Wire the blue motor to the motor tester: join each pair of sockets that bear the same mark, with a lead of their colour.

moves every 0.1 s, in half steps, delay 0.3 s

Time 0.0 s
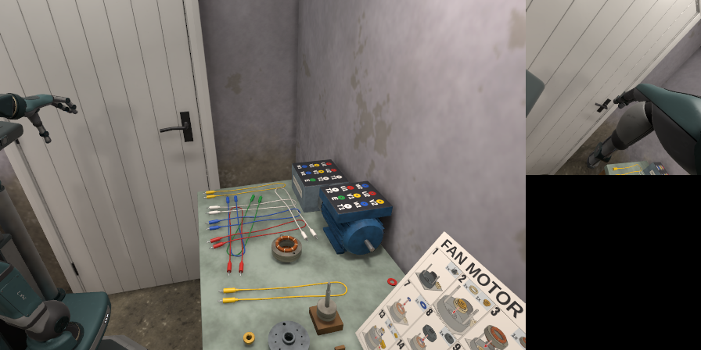C529 R349574469510588547529452583096t515488623i521606624m504606625e328623383

hold
R500498500
R500494500e500494500
R500486500e499486499
R500480500e500478497
R500474500e499474499
R500468500e499466499
R500460500e499460499
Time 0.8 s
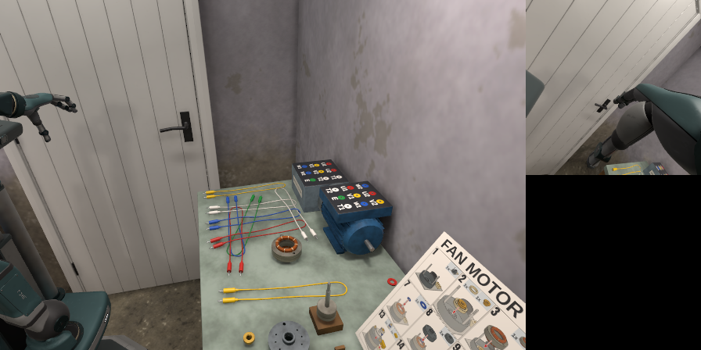C529 R349571469510588547529452583096t515488623i521606624m504606625e328620383

R500456500e501456501
R500450500e503456511
R500448500e504456516
R500452500e503456511
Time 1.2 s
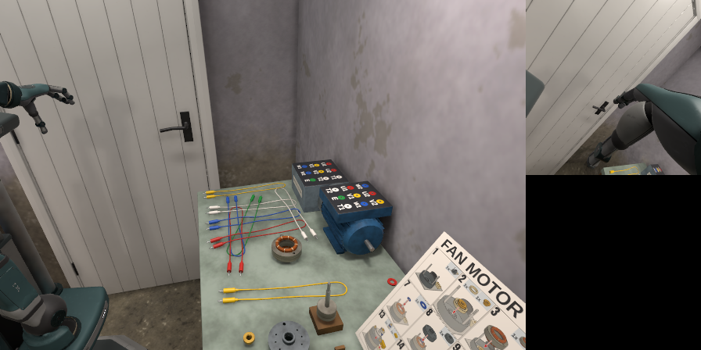C529 R349562469510588547529452583096t515488623i521606624m504606625e328612384

R500456500e500458500
R500456500e500456500
R500458500e499458499
R500458500e500458500
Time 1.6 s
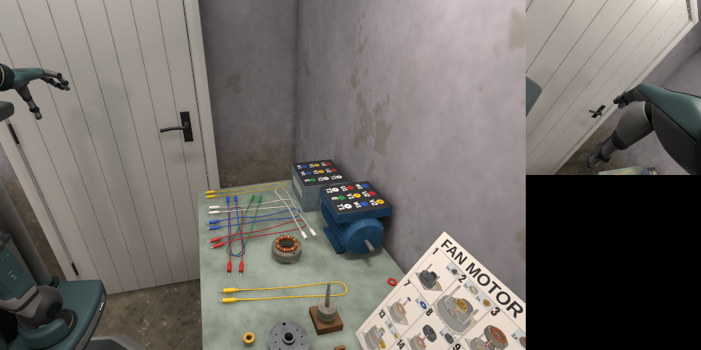C529 R349552469510588547529452583096t515488623i521606624m504606625e329602386

R500460500e499458496
R500458500e500458497
R501456499e501458501
R500456500e500458500
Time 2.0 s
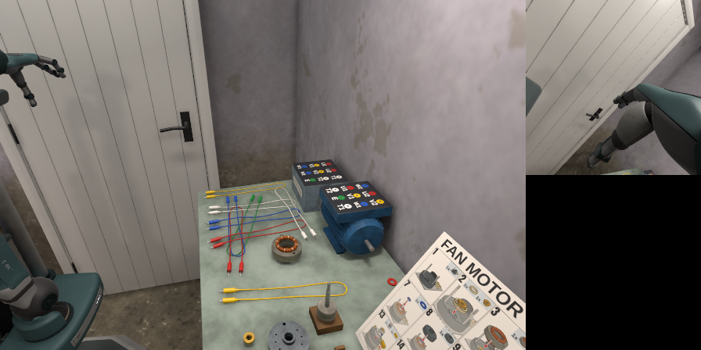C529 R349544469510588547529452583096t515488623i521606624m504606625e329593386

R500456500e500458500
R499458499e500458497
R500460500e500458497
R500460500e499458496
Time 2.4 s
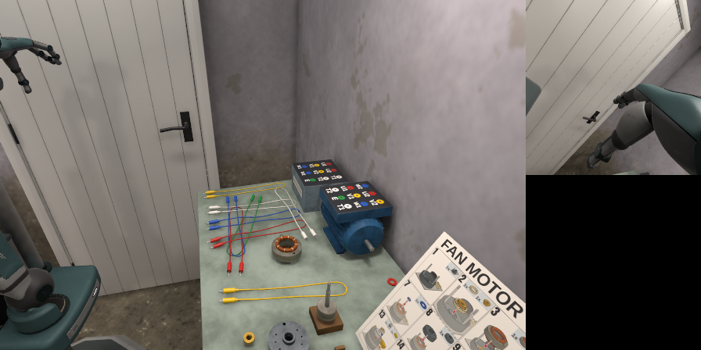C529 R349535469510588547529452583096t515488623i521606624m504606625e329584386

R500456500e500456500
R500456500e500458500
R500456500e500458503
R500458500e501458501
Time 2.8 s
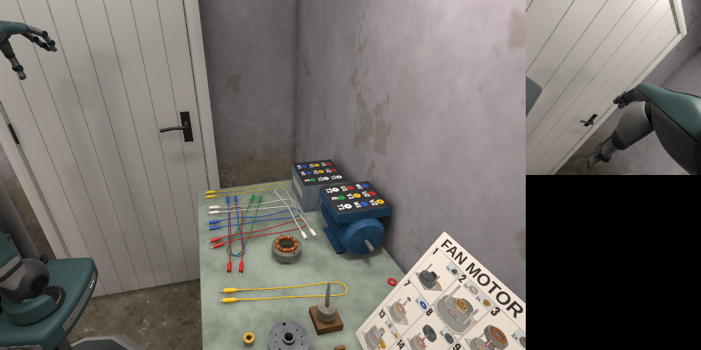C529 R349526469510588547529452583096t515488623i521606624m504606625e329575386

R500458500e500458500
R500460500e499458496
R500458500e499458499
R501458499e499458499
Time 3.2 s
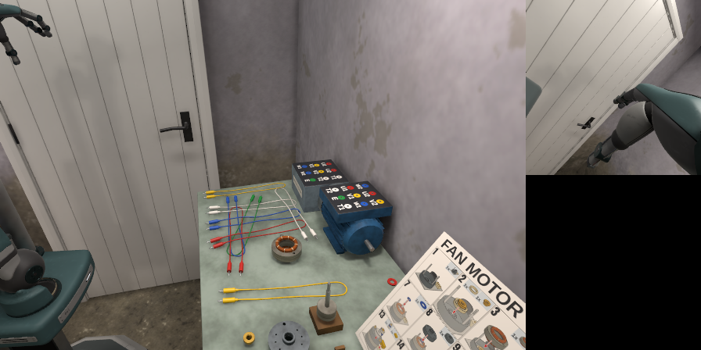C529 R349516469510588547529452583096t515488623i521606624m504606625e329566386

R500456500e500458500
R500456500e500458500
R500456500e501458501
R500460500e499458496
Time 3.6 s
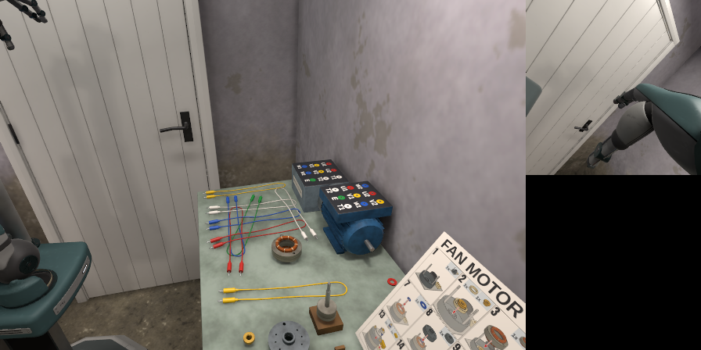C529 R349506469510588547529452583096t515488623i521606624m504606625e329557386

R500458500e500458497
R499458499e500458497
R500456500e500458500
R500456500e500458500
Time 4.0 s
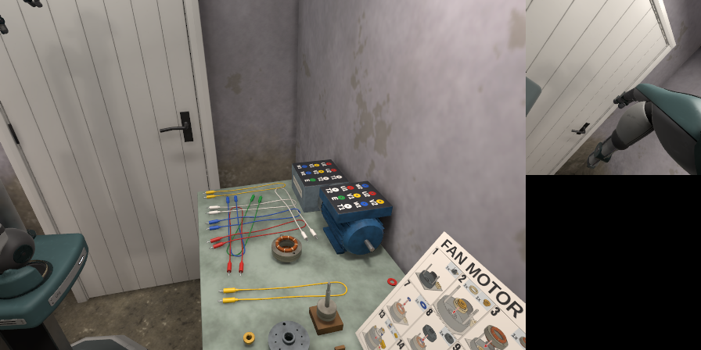C529 R349498469510588547529452583096t515488623i521606624m504606625e329547386

R500456500e501456501
R500460500e500458497
R500458500e499458499
R501456499e500458500
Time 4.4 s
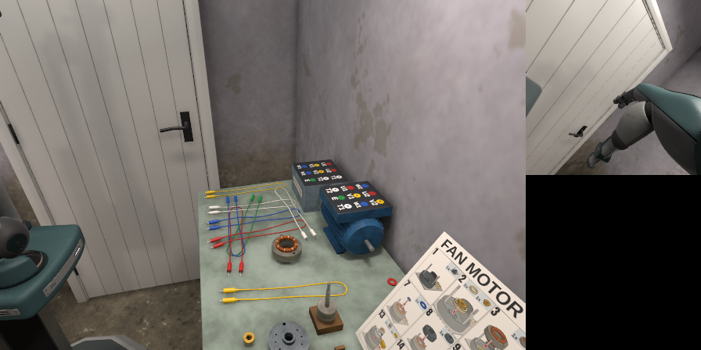C529 R349489469510588547529452583096t515488623i521606624m504606625e329538386

R500458500e500458497
R500466500e497460489
R500472500e494462480
R500476497e496472487
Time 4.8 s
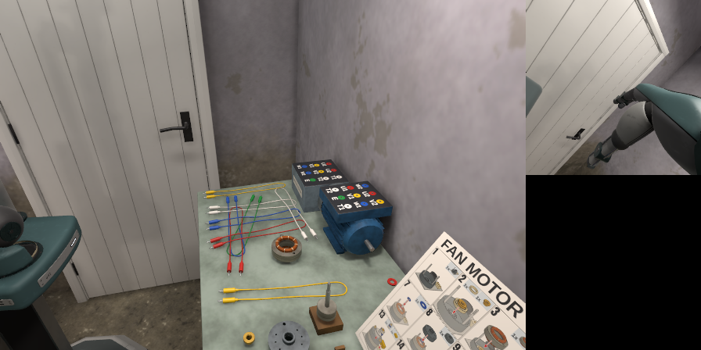C529 R349479469510588547529452583096t515488623i521606624m504606625e329529386

R500484500e500482497
R500490500e500492503
R500496500
hold
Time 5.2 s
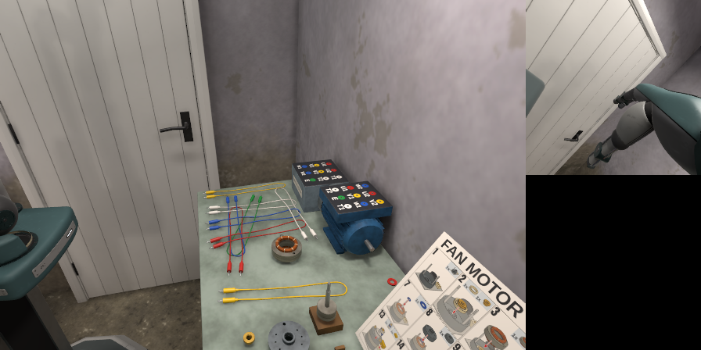C529 R349474469510588547529452583096t515488623i521606624m504606625e328523383

hold
hold
hold
Ri499500500m500495500
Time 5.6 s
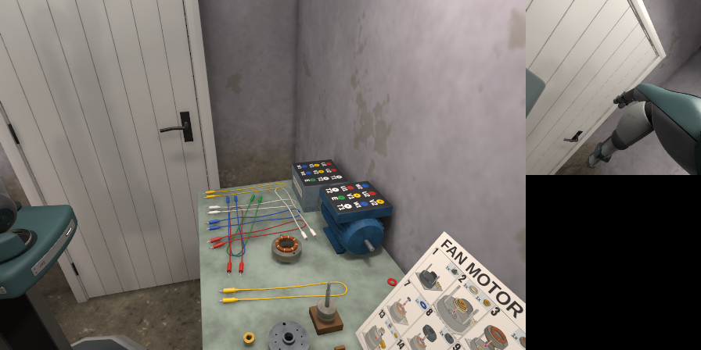C529 R349474469510588547529452583096t515488623i521606624m504606625e328523383

Ri497500500m500471496
Ri495500500m501447477
Rm502449460
Ri497500500m502470456
Rm501490472
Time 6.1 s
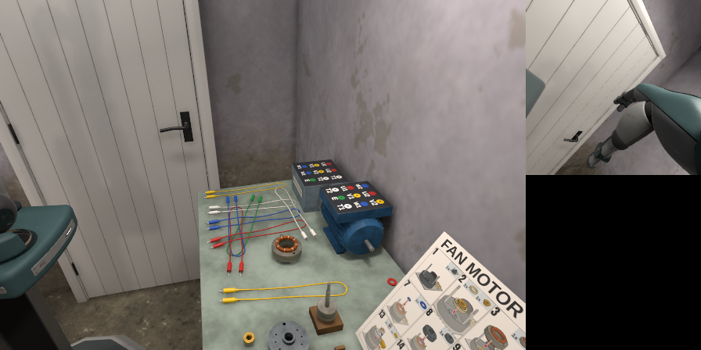C529 R349474469510588547529452583080t515488623i517605624m505562611e328523383

hold
hold
R521510513497506500500t500504501i500493501
R542524525497512500500t500511501i500484500
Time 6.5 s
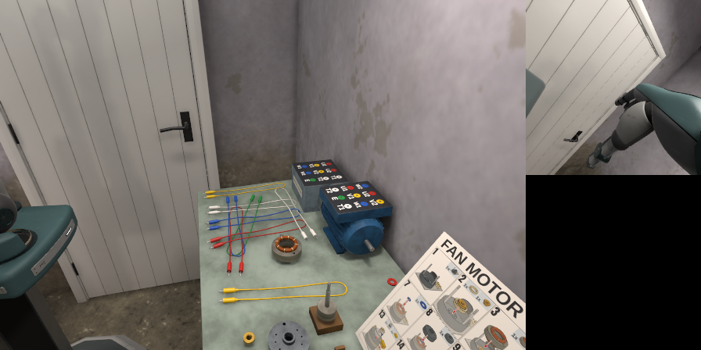C529 R349474469510588547529452583072t515488623i515605624m506544575e328523383

R551532531496514501500t500514501i500485497
R551532528497514500500t500512498i500487489
R552532527497514500500t500510493i501488484
R554536525497514500500t500512485i501489487
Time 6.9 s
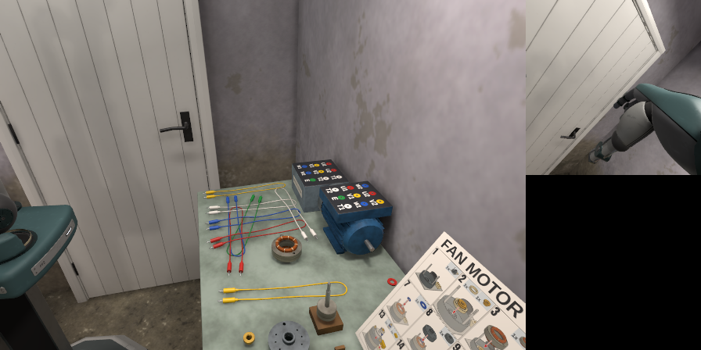C529 R357479473513589544536455582050t515500624i515588623m506544575e327523384

R552536524497512500500t500510485i501490494
R551536523497512500500t501511489i501490498
R552538521500512500500t501511495i500495499
R554538520500512500500t501510498i500495500
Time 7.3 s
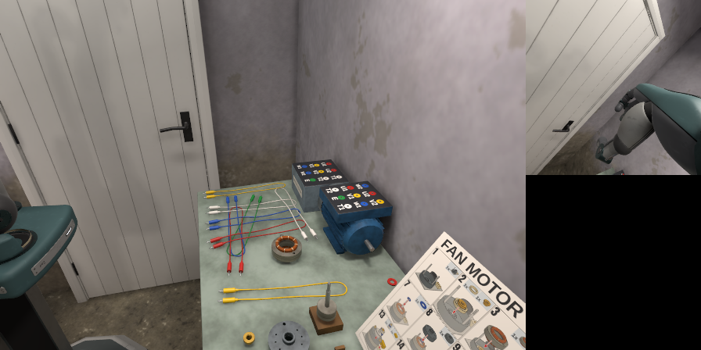C529 R367485478516590541543456579030t516514611i516575608m506544575e326522384

R552536515497512500500t500502500i500499500
R554538511496512501500t500500499i501496498m500500498
R554540508497512500500t500501500i500498500m501500500
R552540507497512500500t501503500
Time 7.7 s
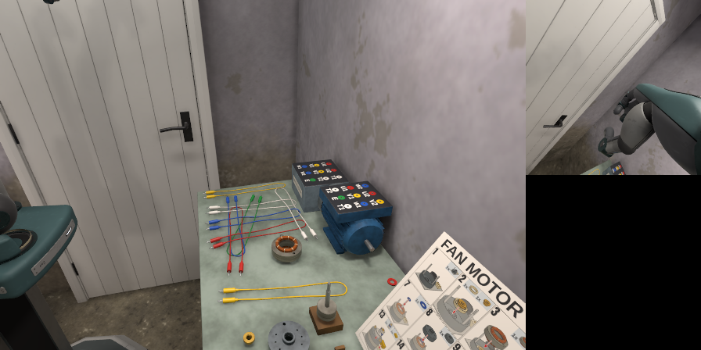C529 R379495483519591538550458575017t517524607i517568608m506544574e325522386

R552540501497512500500t501504500m500500501
R554544500497512500500t500503499i500497499m499500500
R552542498497512500500t500506498i501492497m500500497
R552542496497512500500t500501500i500498500m500500499
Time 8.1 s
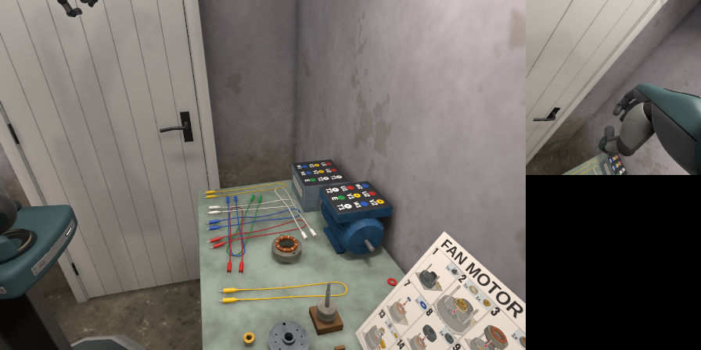C529 R389502484521591534556460572014t517526606i517566608m507543574e324522387

R554544494497512500500i499503501m500500501
R552544493497512500500
R551542491499510501500
R551544491499510501500
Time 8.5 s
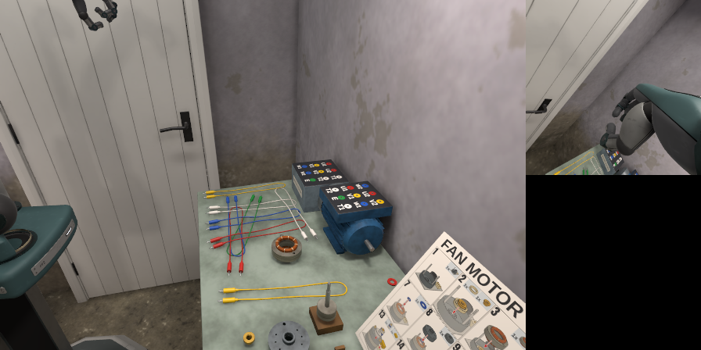C529 R400512484523592531562461568009t517529606i518563607m506543573e324522388

R549546487499510501500
R547546482496510501500
R545546480496510501500
R545546480499512501500
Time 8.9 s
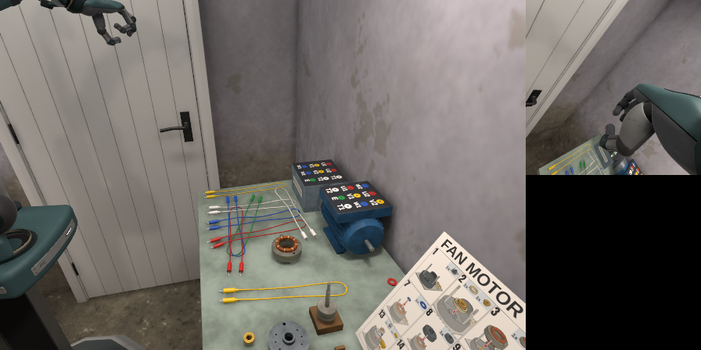C529 R410522482525593528568463563011t517529606i517566608m506543574e324522390

R544546476499512501500
R540546472499510501500
R538548470497510500500
R541548470499510501500
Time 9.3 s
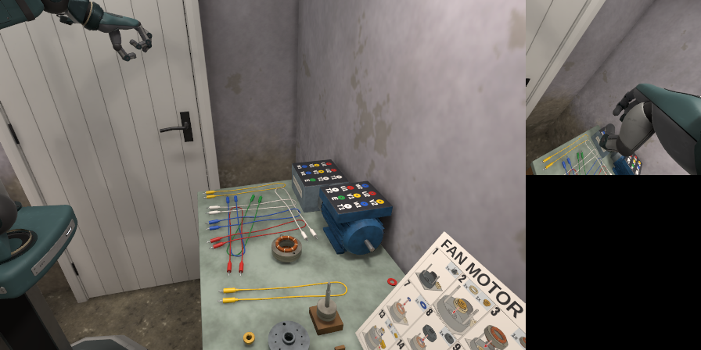C529 R420532478525594524573465558011t517528606i517566608m506543574e323522391

R541548470497512503500
R540546469497510503500
R538546467499510501500
R535548467499510501500
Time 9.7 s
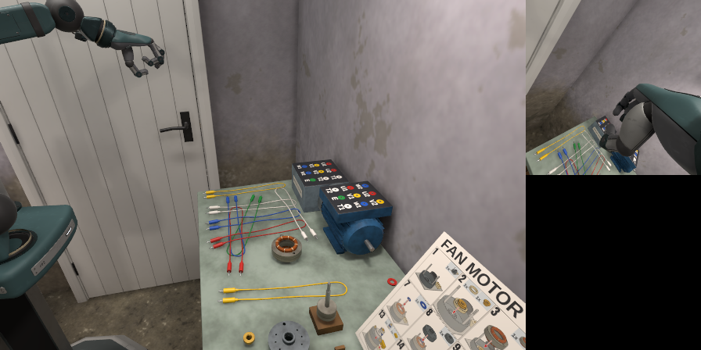C529 R429543471526595520579467552011t517528606i517566608m506543574e323522393

R532550465499510501500
R530548462499510501500
R527548462499510501500
R527550459497510503500
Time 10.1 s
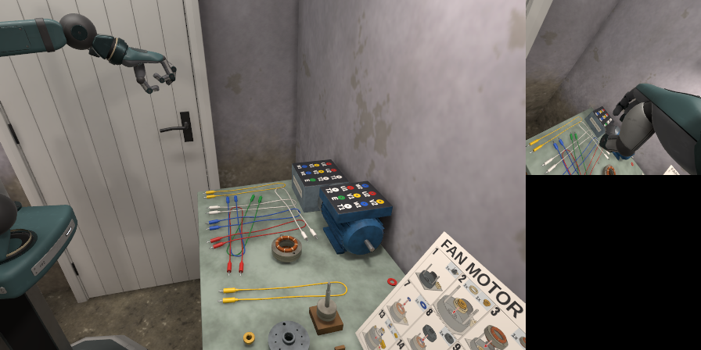C529 R435552465526595517583469547011t517528606i517566608m506543574e324521394

R523550458497510503500
R520548458499510501500
R517546455499510501500
R517548455499512501500
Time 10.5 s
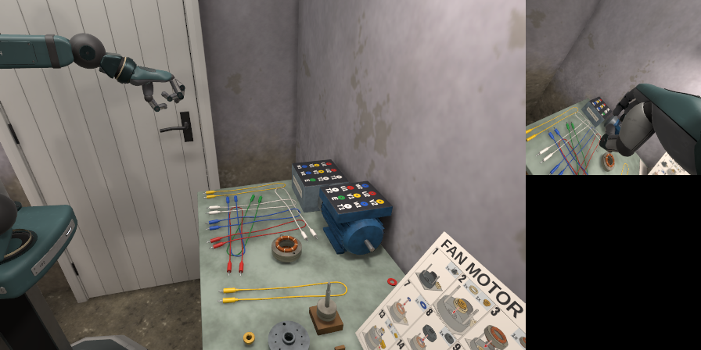C529 R440563457526596514586471541011t517528606i517566608m506543574e324521395

R517548455497512503500
R515548453497510503500
R515548453499510501500
R515548453499512501500
